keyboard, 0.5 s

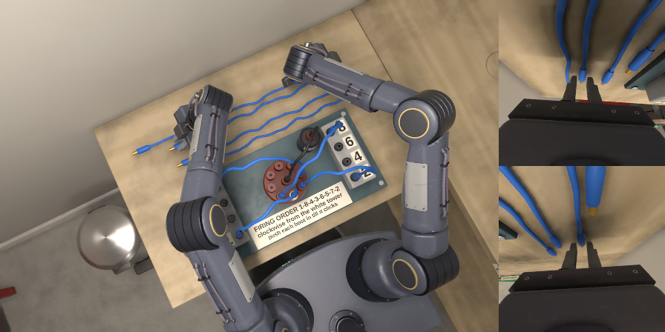R 243 1108 455, 55 79 27, -44 0 90, 19. L -190 1109 241, -49 84 -24, 44 0 -90, 19. Base. Camera 1138, 0 99 16, 100 0 0

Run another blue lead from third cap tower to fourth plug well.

R> f12 L> f11
